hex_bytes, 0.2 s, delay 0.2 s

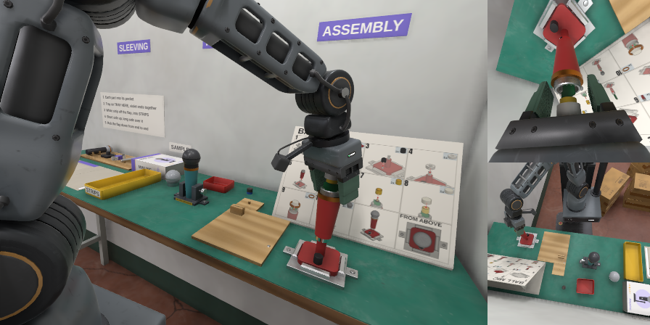R 191 148 419, 31 94 14, -42 0 91, 59. Base. Camera 319, 2 25 97, 100 -7 0

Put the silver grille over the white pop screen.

7988046DB8008008005F1800800800
